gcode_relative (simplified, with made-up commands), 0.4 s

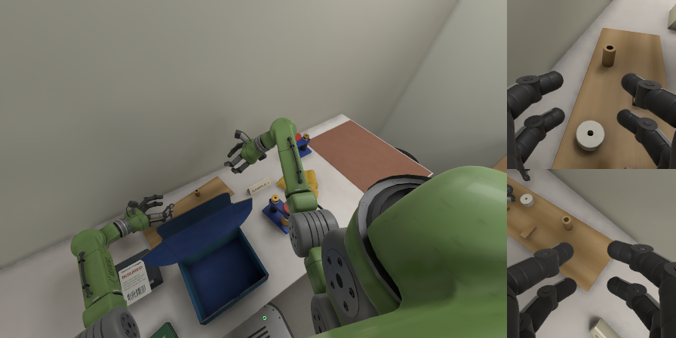R 602 -198 1067, 44 55 -71, 78 -63 0, 28, tips 18 -22 147, 18 22 146, -18 22 147, -18 -22 147. L 621 96 938, 42 -81 -41, -89 -46 0, 49, tips 18 33 147, 18 -32 147, -18 -33 147, -18 32 147. Base. Head -27 50. Camera 103 -35 1648, 57 -29 -77, -46 -89 0

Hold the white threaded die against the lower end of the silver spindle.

T1 G91 G1 X-0.3 Y0.1 Z0.2 A0.0 B0.0 C0.0 S28.3
T2 G91 G1 X-0.1 Y0.3 Z-4.0 A0.0 B0.0 C0.0 S48.9
